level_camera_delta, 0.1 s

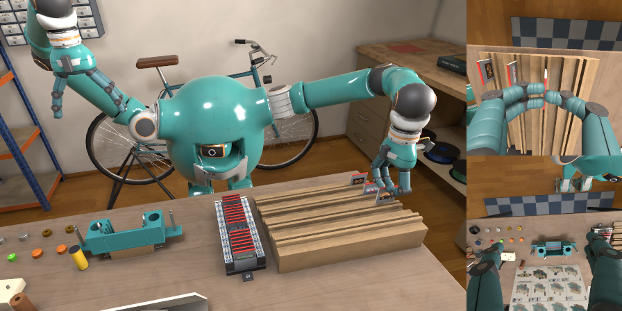R -359 273 648, 0 100 0, 99 0 17, 126, tips 0 -75 146, 12 74 147, -12 74 147. L 347 493 556, -1 100 0, 16 0 -99, 0, tips 0 8 129, 12 -7 130, -12 -7 130. Base. Camera 598, -3 55 83, 100 6 0

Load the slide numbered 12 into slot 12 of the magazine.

R500500500 L462491494500500500500t500489493i500509495m500509495 B500500500
